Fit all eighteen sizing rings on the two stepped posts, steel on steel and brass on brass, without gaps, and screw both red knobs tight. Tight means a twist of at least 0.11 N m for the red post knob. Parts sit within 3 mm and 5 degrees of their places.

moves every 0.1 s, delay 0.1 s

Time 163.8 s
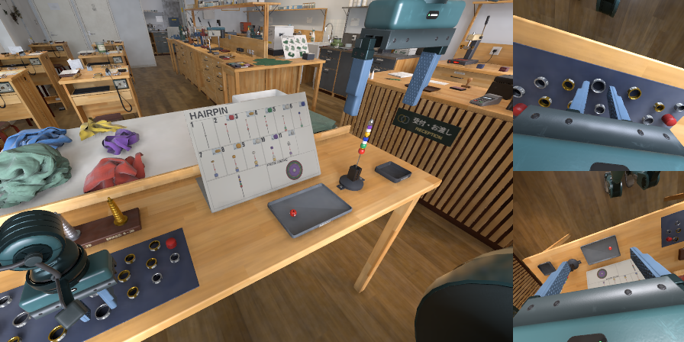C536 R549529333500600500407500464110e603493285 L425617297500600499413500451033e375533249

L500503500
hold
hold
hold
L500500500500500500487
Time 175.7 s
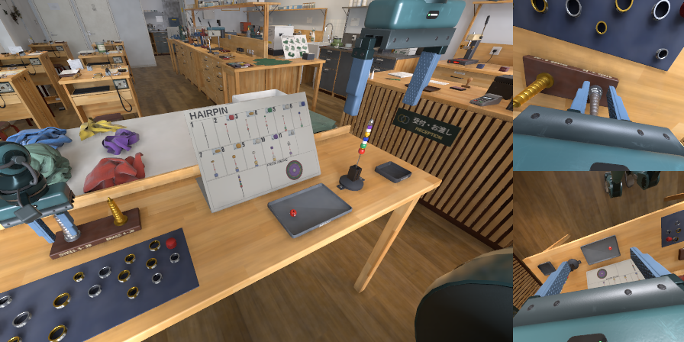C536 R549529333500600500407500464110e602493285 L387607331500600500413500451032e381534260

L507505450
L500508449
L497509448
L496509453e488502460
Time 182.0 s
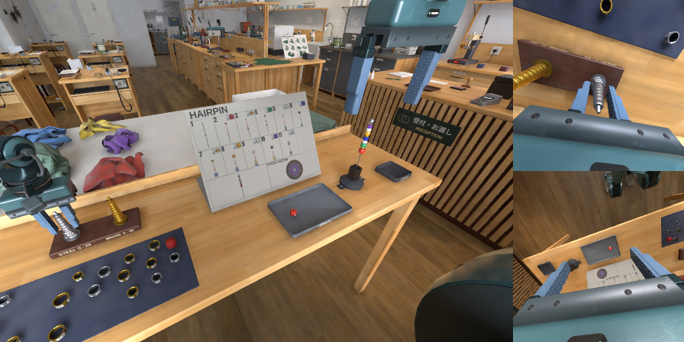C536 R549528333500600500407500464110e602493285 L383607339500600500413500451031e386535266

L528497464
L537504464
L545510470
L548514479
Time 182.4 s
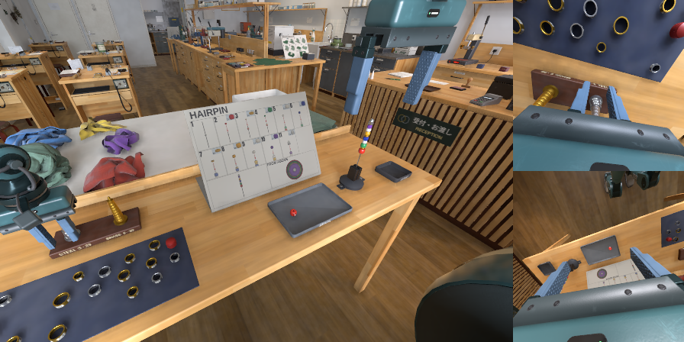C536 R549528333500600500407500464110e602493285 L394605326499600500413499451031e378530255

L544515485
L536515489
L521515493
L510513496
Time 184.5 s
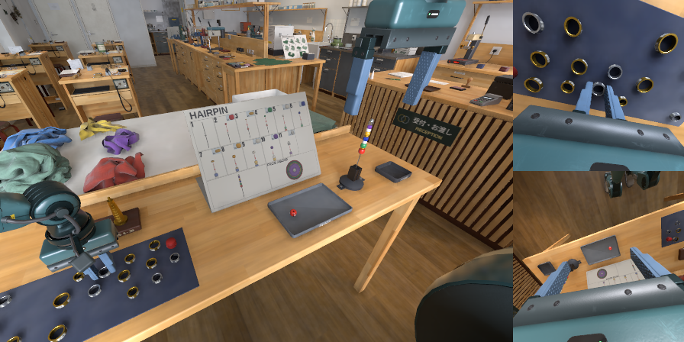C536 R549528333500600500407500464110e603493285 L415619317500600500413500451022e379534258

L494476504
L488469507
L478466513
L471468516
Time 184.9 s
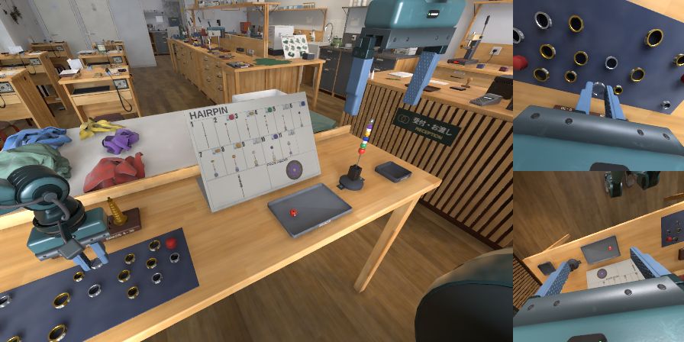C536 R549528333500600500407500464110e602493285 L412610319500600500413500451022e379530256

L468470519
L467471520
L466474522500500500500
L465478525
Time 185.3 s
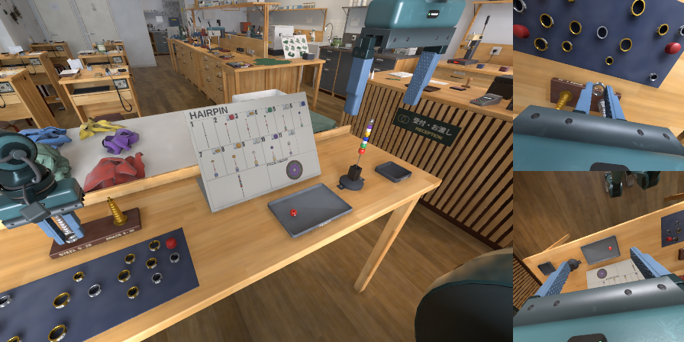C536 R549528333500600500407500464110e603493285 L399597327500600500413500451022e379527255

L468487525
L473494523
L481499518
L488500513
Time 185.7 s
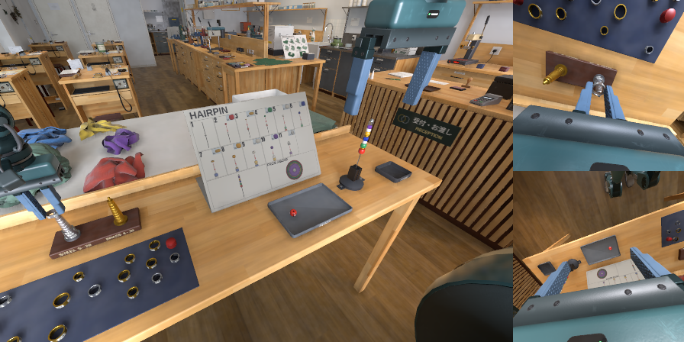C536 R549528333500600500407500464110e603493285 L386590337500600499413500451022e384528262

L494500506
hold
hold
L500500500
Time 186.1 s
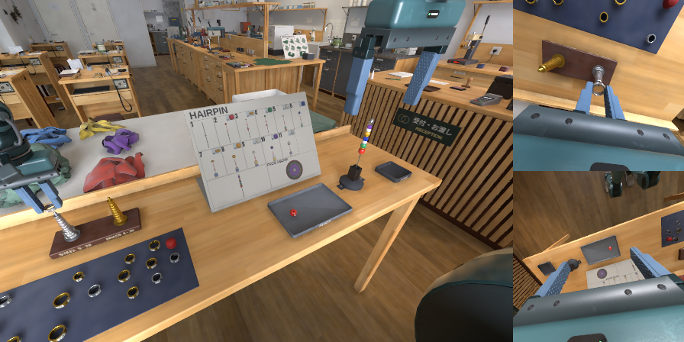C536 R549528333500600500407500464110e603493285 L383590340500600500413500451022e386529265

L500501500
L500508500
L500518500e500505501
L500528500e500509502
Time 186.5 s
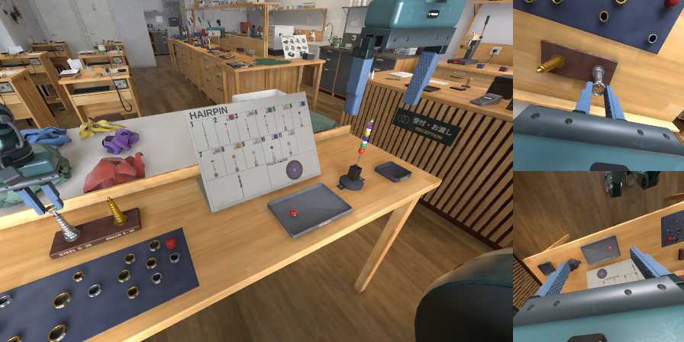C536 R549528333500600500407500464110e602493285 L383593340500600500413500451022e386530265

L500533501
L500530501
L499523500
L500515500
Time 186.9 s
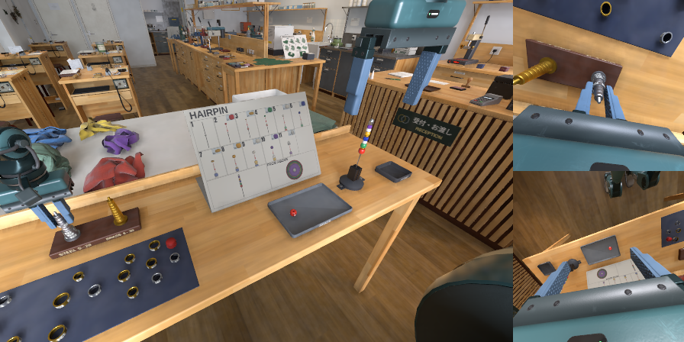C536 R549528333500600500407500464110e603493285 L383605340500600500413500451022e386534266

L500509500
L500504500
hold
hold
L500501500500500500510
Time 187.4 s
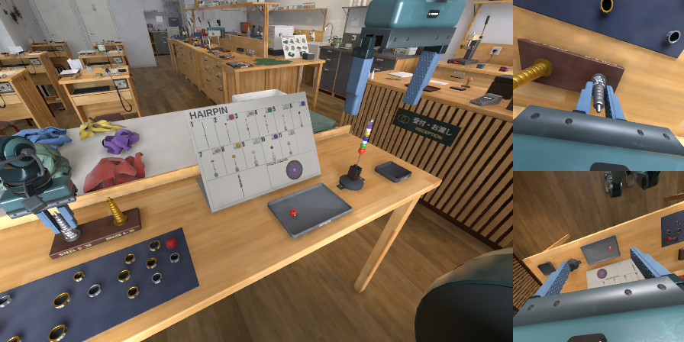C536 R549528333500600500407500464110e602493285 L383608340500600500413500451022e386537267

L500501500500500500508
hold
hold
L500496500
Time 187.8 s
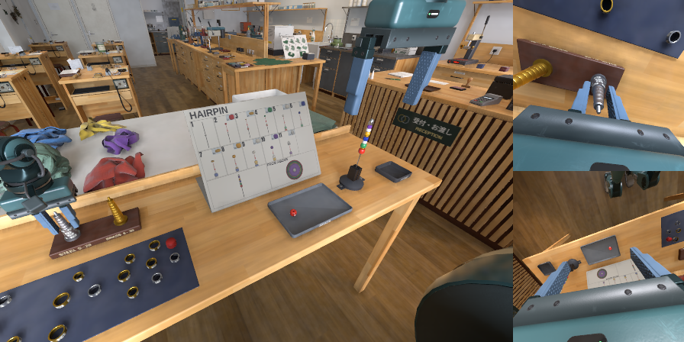C536 R549528333500600500407500464110e602493285 L383608340500600500413500451030e386537267

L500489499
L504485493
L511486482
L518492471
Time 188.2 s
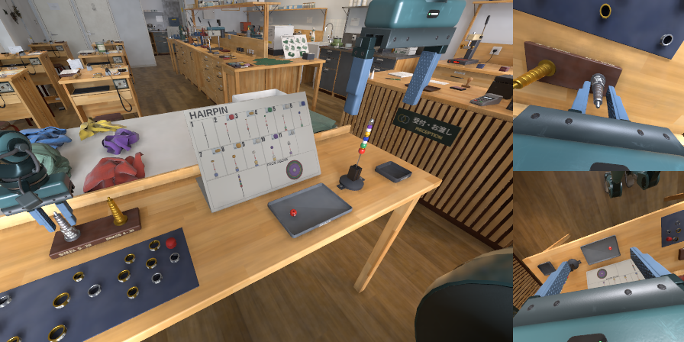C536 R549528333500600500407500464110e602493285 L384604338500600500413500451030e385535265

L524497463
L530504461e484490472
L535509464
L538513468
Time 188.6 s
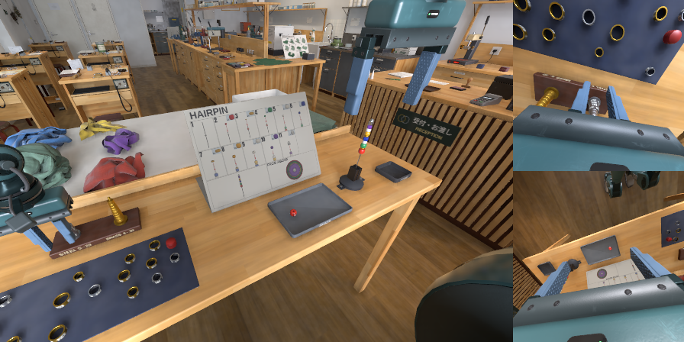C536 R549528333500600500407500464110e603493285 L395604323499600500413500451030e377530253

L540515470
L537516472
L532515476
L523514483
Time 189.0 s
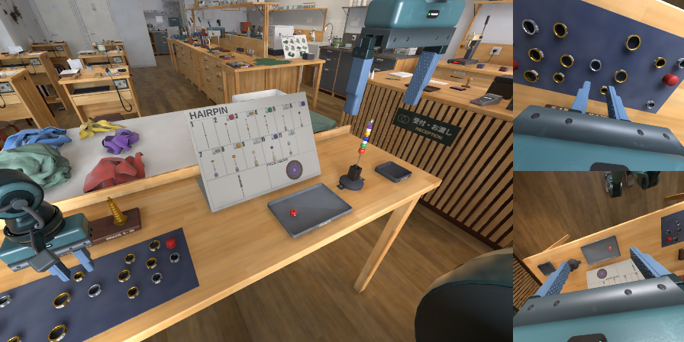C536 R549528333500600500407500464110e602493285 L410610311499600500413500451030e375530249

L513514491
L505511496e502501504
hold
hold
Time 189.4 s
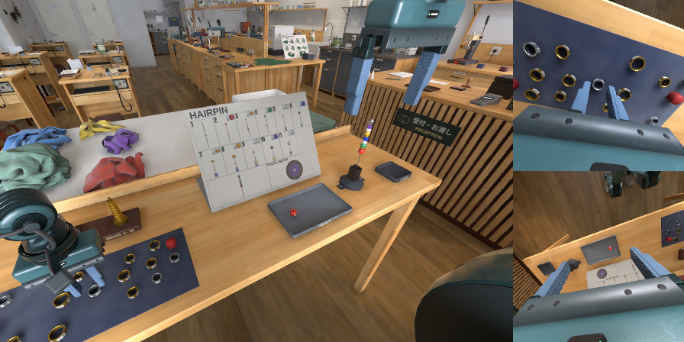C536 R549528333500600500407500464110e603493285 L415615307500600500413500451030e375531249

hold
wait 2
L500507500
L500512500
L499512500
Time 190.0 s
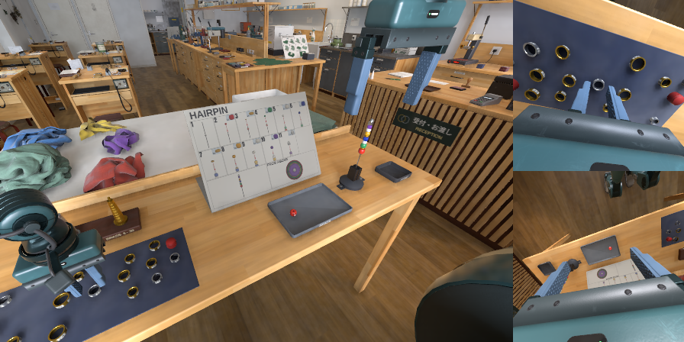C536 R549528333500600500407500464110e602493285 L415615307500600500413500451030e375531250

L499508500
L500504500
hold
hold
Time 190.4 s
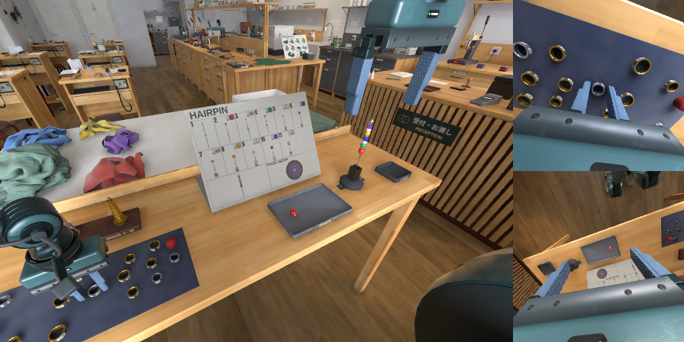C536 R549528333500600500407500464110e603493285 L415619307500600500413500451030e375533251

hold
L500500500500500500486
hold
hold
hold
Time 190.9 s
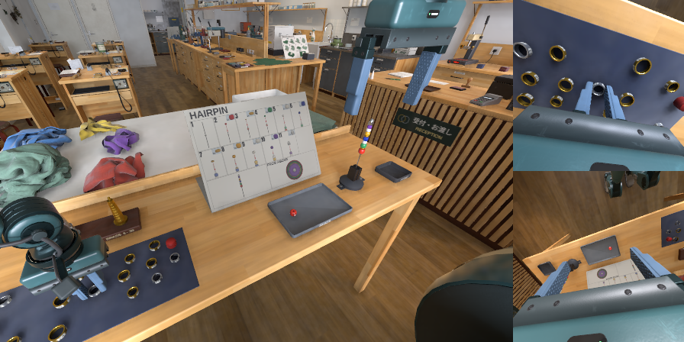C536 R549528333500600500407500464110e602493285 L415619307500600500413500451022e375533251

L500495500
L499488501500500500492
L496478504
L490470509
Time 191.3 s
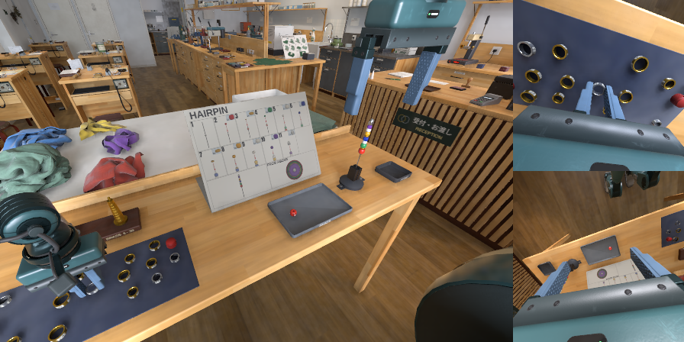C536 R549528333500600500407500464110e603493285 L415616307500600500413500451021e375532250

L481467518
L473469526
L468471530
L467472531e507492510
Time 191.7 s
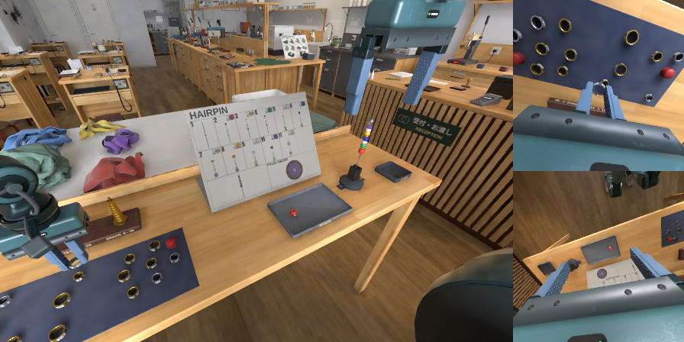C536 R549528333500600500407500464110e603493285 L406603316500600500413500451021e375528249

L466473532e509492513
L466475534e512495518
L467482533e514500522
L471490531
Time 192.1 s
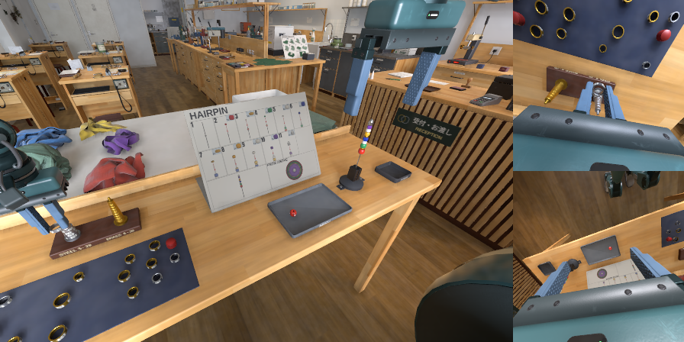C536 R549529333500600500407500464110e603493285 L392592330500600500413500451021e379526255

L477496526
L484499519
L491501511
L496501505
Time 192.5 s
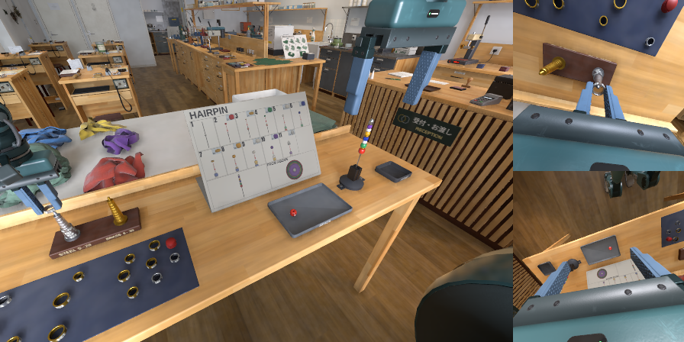C536 R549528333500600500407500464110e602493285 L384590339500600500413500451021e385528264

hold
hold
hold
L500507500
L500516500
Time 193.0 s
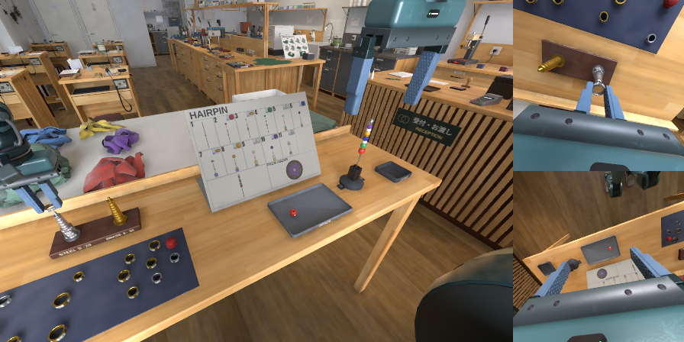C536 R549528333500600500407500464110e602493285 L383590340500600500413500451021e386528265

L500525500
L500529500
L500527500
L500521500
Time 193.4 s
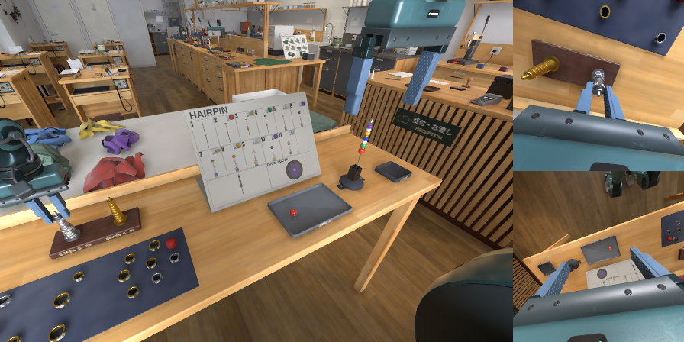C536 R549528333500600500407500464110e602493285 L383601340500600500413500451021e386532266

L500514500
L500508500
L500504500
hold
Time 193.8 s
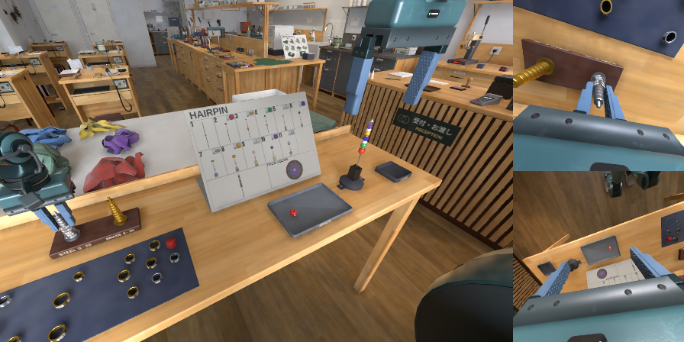C536 R549528333500600500407500464110e603493285 L383606340500600500413500451021e386536266

hold
L500501500500500500510
L500501500500500500508
hold
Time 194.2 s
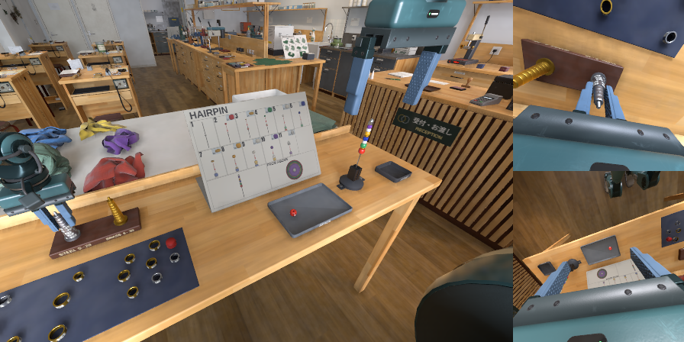C536 R549528333500600500407500464110e602493285 L383606340500600500413500451026e386536266

hold
L500495499
L501488499
L505485492
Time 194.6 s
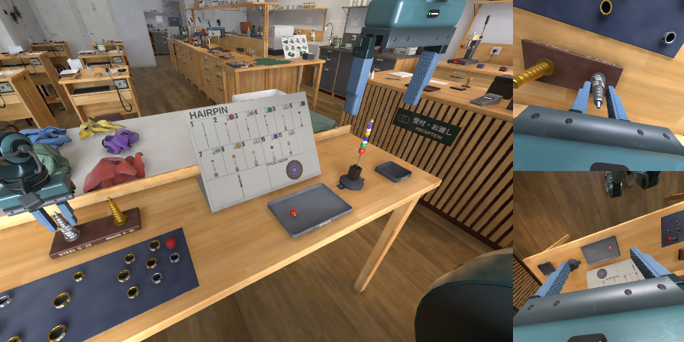C536 R549528333500600500407500464110e603493285 L383605340500600500413500451029e386536266

L512488480
L521492470e482485472
L532498466500500499500e484486473
L544503473e492490485
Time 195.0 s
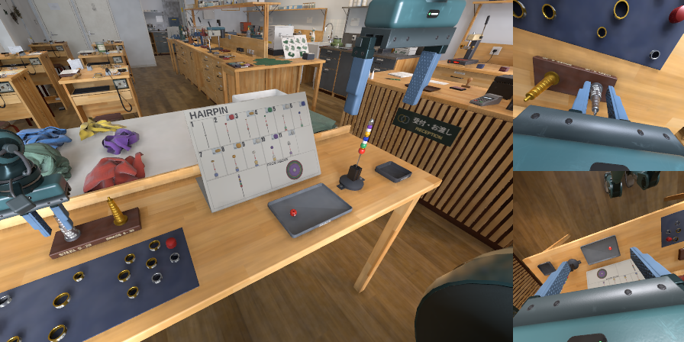C536 R549528333500600500407500464110e603493285 L389601331500600500413500451029e381531259

L551508486e502494501
L555510497
L557510501
L556510502
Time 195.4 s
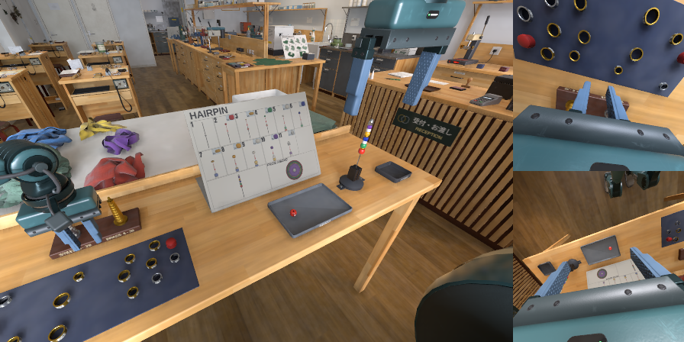C536 R549528333500600500407500464110e603493285 L411604325500600500413500451029e380528257

L555510502
L556511502
L556510501
L553511501e527500525
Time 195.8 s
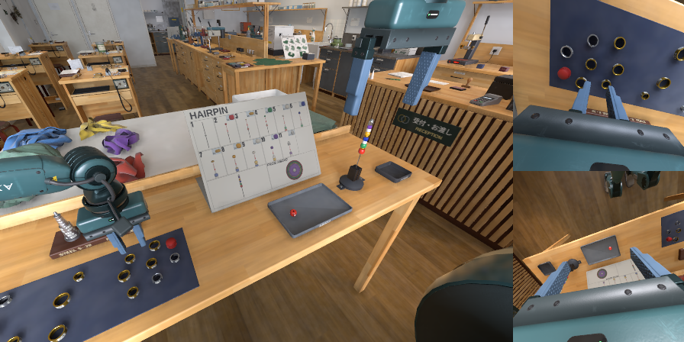C536 R549528333500600500407500464110e603493285 L434608326500600500413500451029e389529268

L545510501e526500522
L532511501e519504516
L518512501
L507511501
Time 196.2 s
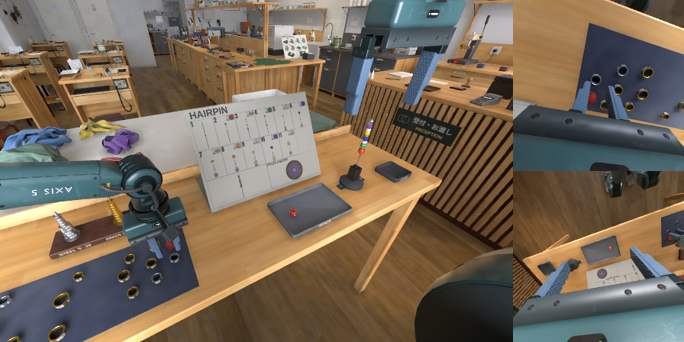C536 R549528333500600500407500464110e602493285 L451613326500600500413500451029e399530277

hold
L500501500
hold
hold
L500506499
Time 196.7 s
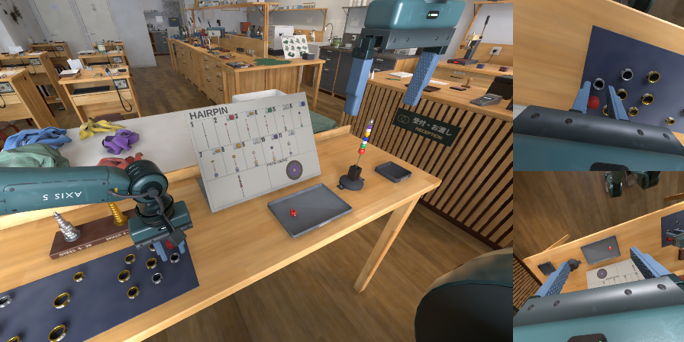C536 R549529333500600500407500464110e603493285 L452615326501600500413500451029e400531278

L500512498
L500512498
L500508500
L500503500501500501500
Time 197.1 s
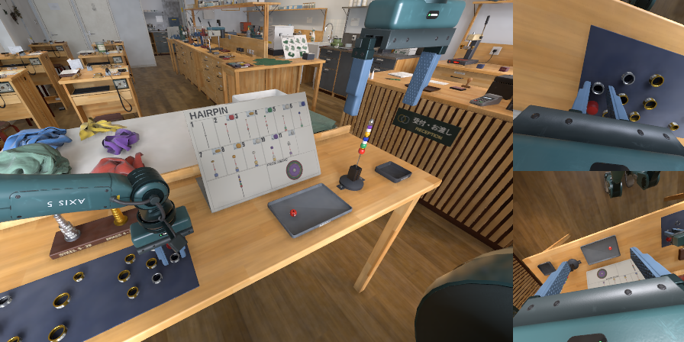C536 R549529333500600500407500464110e603493285 L452618325501600500413500451029e400533278

L500501500
hold
hold
L501500500500500500486
hold
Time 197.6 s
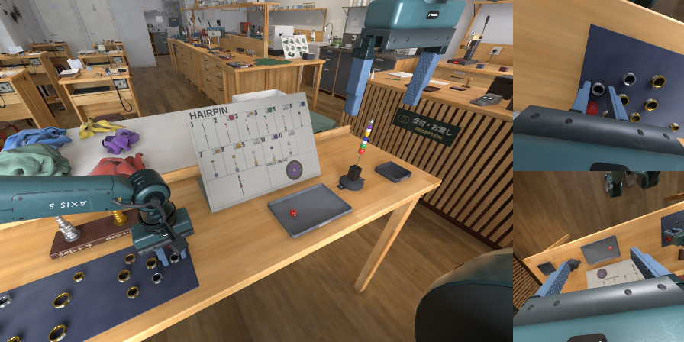C536 R549529333500600500407500464110e603493285 L452619325500600501413500451029e400533279

L500500500
hold
L499496500
L499488500500500500492
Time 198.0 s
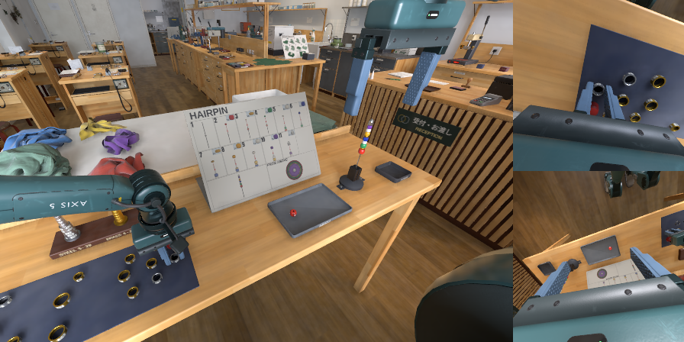C536 R549529333500600500407500464110e603493285 L452619325500600501413500451020e401534279

L494479501
L484473502
L470472504
L458476505
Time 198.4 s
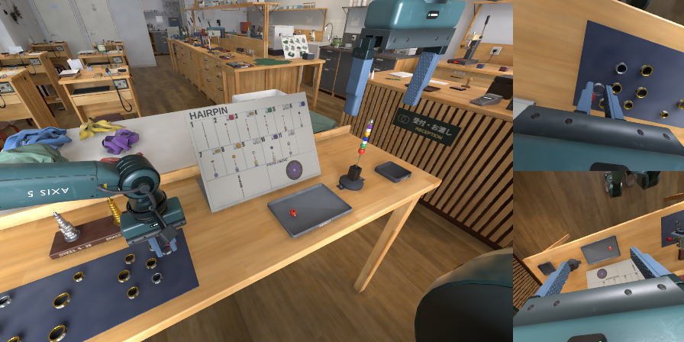C536 R549529333500600500407500464110e602493285 L447610326500600501413500451020e398530276

L451480506499500500500
L449483506
L450483506
L449482506500500500500e486495483
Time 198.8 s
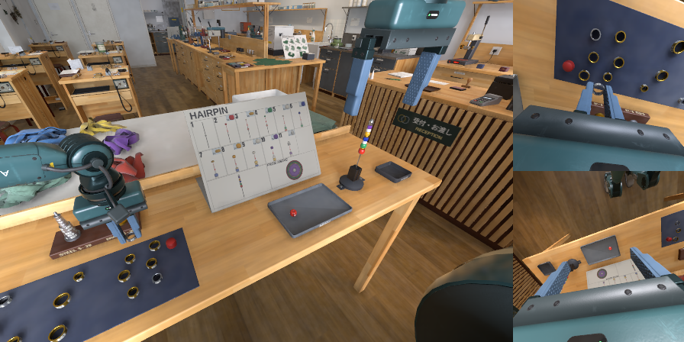C536 R549529333500600500407500464110e603493285 L427602329500600500413500451020e389527268

L450482507e489495485
L449482507e491497488
L450483508e493499490
L449485509e497499497
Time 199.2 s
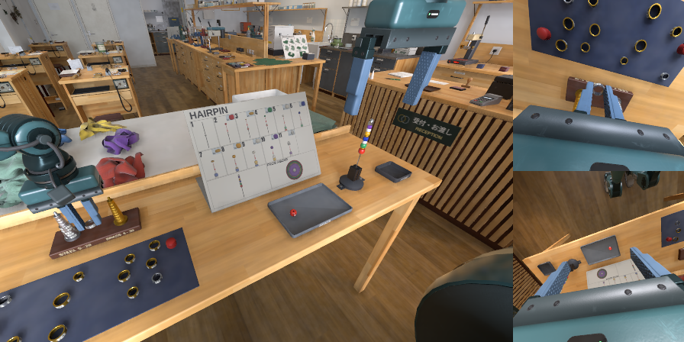C536 R549528333499600500407500464110e603493285 L406594332501600500413501451020e384526261

L453489512e501502502
L460494514
L469499514
L479500511
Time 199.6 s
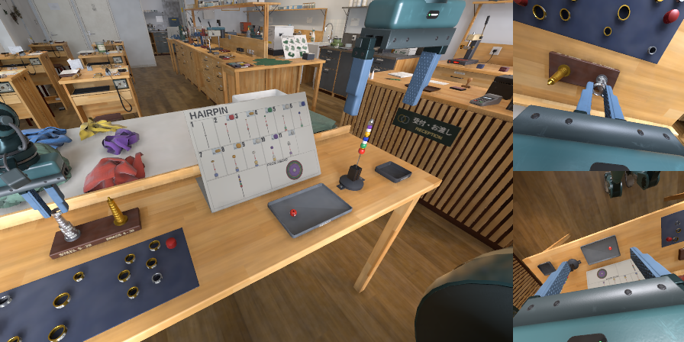C536 R549528333500600500407500464110e603493285 L388590337501600500413501451020e384527262

L488500507
L495500503
hold
hold
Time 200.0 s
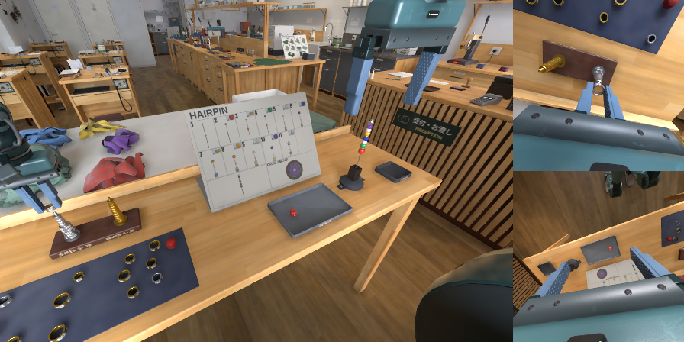C536 R549528333500600500407500464110e603493285 L383590340500600500413500451020e386528265

hold
L500506500
L500514500
L500522500
L500525500
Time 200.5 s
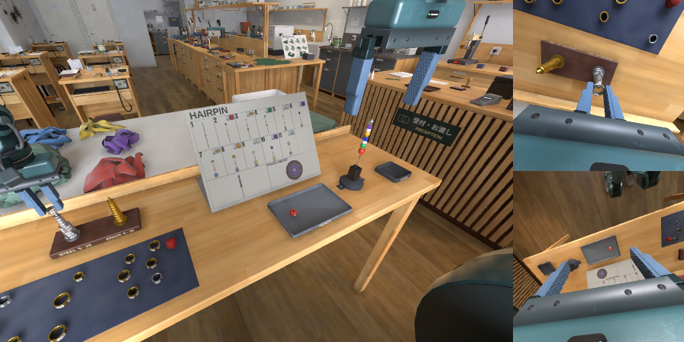C536 R549528333500600500407500464110e602493285 L383593340500600500413500451020e386530265

L500523501
L500518500
L500512500
L500507500
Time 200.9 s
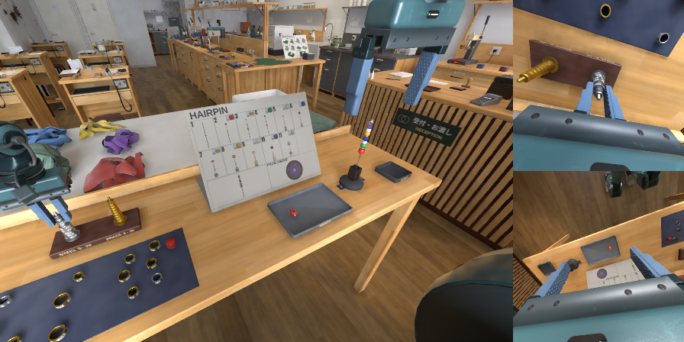C536 R549528333500600500407500464110e603493285 L383602340500600500413500451020e386534265

hold
L500501500
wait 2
L500501500500500500510
L500501500500500500508
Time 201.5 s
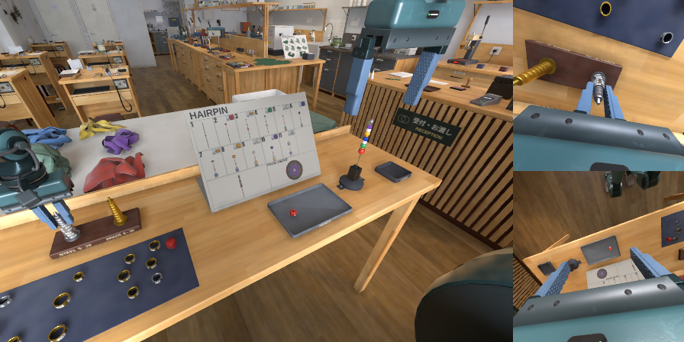C536 R549528333500600500407500464110e603493285 L383604340500600500413500451020e385535266

hold
hold
L500496500
L501489499
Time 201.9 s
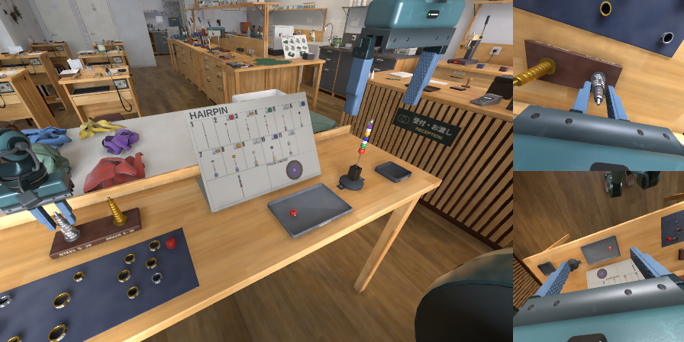C536 R549528333500600500407500464110e603493285 L383604340500600500413500451028e385535266

L505485493
L511486481
L519491470
L528497464e483486471
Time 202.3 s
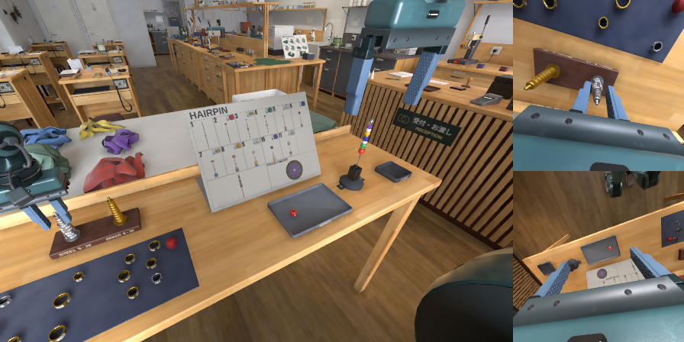C536 R549528333500600500407500464110e602493285 L386599335500600500413500451028e383532262

L538504467
L546509477
L550512485
L553513488
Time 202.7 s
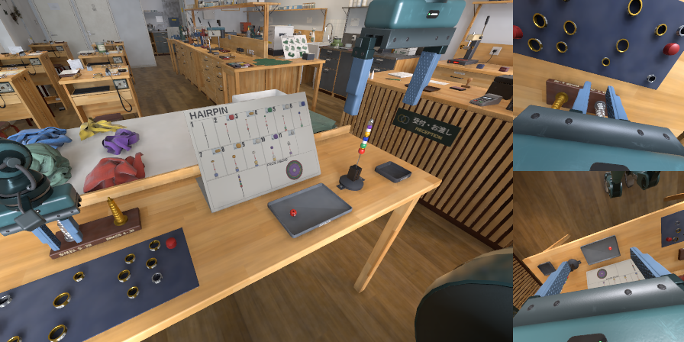C536 R549528333500600500407500464110e603493285 L402601323500600501413500451028e378528253

L552513489
L551512490
L551512490e514497519
L552513489
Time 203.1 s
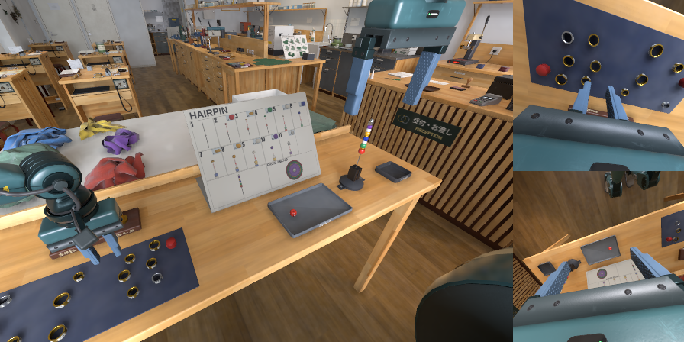C536 R549528333500600500407500464110e603493285 L424606318500600500413500451028e381528258

L548513490
L542513492
L530512495
L517513497
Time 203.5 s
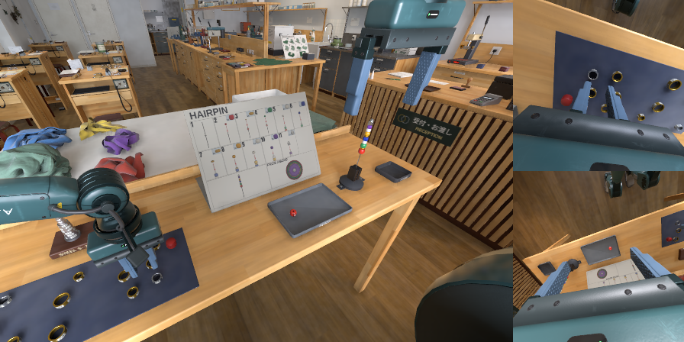C536 R549528333500600500407500464110e602493285 L443611314500600500413500451028e388528267

L507511498
hold
L500501500
hold
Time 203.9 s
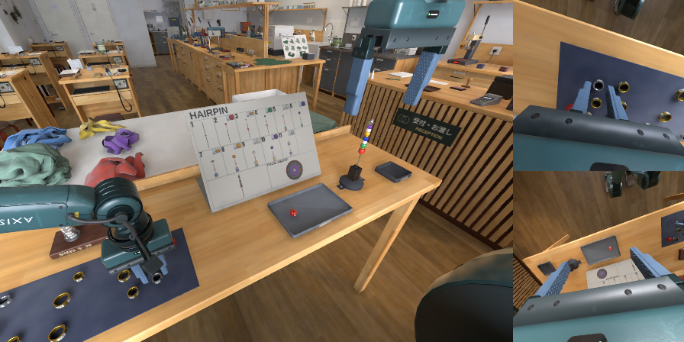C536 R549528333500600500407500464110e602493285 L446615313500600500413500451028e391530270

hold
L499506500
L499512501
L499512500
L500507500
